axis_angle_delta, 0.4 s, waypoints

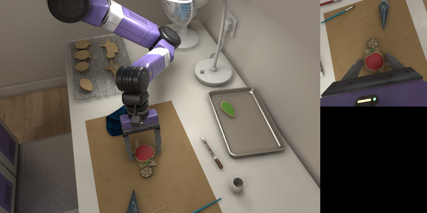R 440 -364 26, 0 -36 -93, -100 2 0, 83. Camera 366 -795 774, 18 62 -76, 96 -28 0

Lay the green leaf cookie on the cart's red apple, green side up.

position: 1.1 -3.5 4.0; rotation: 0.64 0.31 0.70 0.6; gripper: 5.7
